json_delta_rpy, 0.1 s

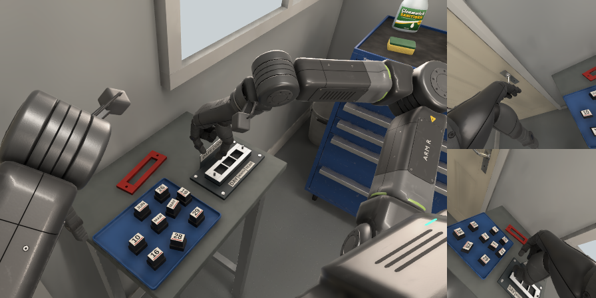R 400 -349 185, -1 0 -100, 100 -2 -1, 11, tips 15 28 123, 16 64 124, 6 43 74, -10 40 66, -21 39 59. L 518 -48 268, 0 0 -100, -100 0 0, 96, tips 15 12 123, 21 -106 124, 4 -106 125, -13 -107 122, -28 -104 102. Camera 211 113 662, 24 -69 -68, -92 -38 6

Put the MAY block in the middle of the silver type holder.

{"right": {"position": {"x": 9.3, "y": 8.5, "z": -13.4}, "grip": 0.15, "thumb": {"thumb_x": -1.1, "thumb_y": -11.6, "thumb_z": 3.6}, "index": {"index_x": -1.6, "index_y": 11.8, "index_z": 3.8}, "ring": {"ring_x": 0.0, "ring_y": 0.5, "ring_z": 1.8}, "little": {"little_x": 0.0, "little_y": 0.1, "little_z": 1.1}}}
